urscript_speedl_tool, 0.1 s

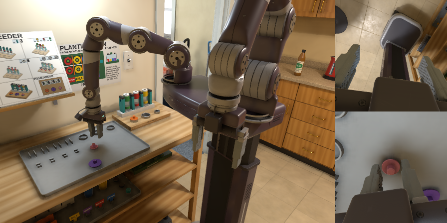R -329 587 971, 0 100 0, 95 0 -31, 32. L 125 324 463, 1 100 0, -79 0 61, 94. Base. Camera 1538, 1 42 91, 100 -3 0

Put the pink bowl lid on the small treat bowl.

speedl(in_tool([-0.051, -0.006, 0.004, 0.00, 0.00, 0.00]), a=5) # right
rq_move(167) # right
speedl(in_tool([0.000, 0.000, 0.000, 0.00, 0.00, 0.00]), a=5) # left
rq_move(0) # left
set_base([0.000, 0.000, 0.00])
